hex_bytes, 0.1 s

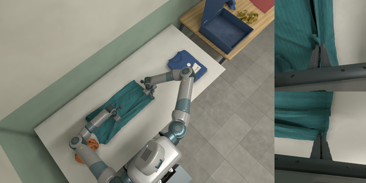R 129 1590 534, 17 97 -19, 74 0 67, 2. L -184 1579 300, 14 98 -15, 66 -20 -73, 4. Base. Camera 2425, -1 94 35, 100 1 0

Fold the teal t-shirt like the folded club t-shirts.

80680081A7FE7F1800DFC7FF7EF823800800800DF1800800800
